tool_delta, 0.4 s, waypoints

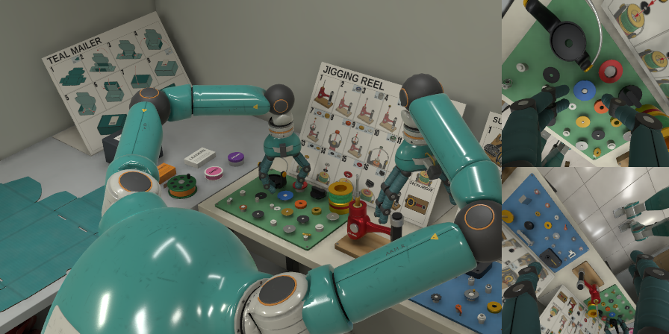R 246 899 1307, 0 100 1, -97 0 -24, 126, tips 0 -75 146, 12 74 147, -12 74 147. L -1 1109 1741, 0 100 0, 100 0 3, 47, tips 0 33 145, 12 -31 147, -12 -31 147. Base. Camera 1153, -4 52 85, 100 8 0

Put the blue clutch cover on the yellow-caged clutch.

R500500500 L500500526500500500501t500500500i500500500m500500500 B500500500
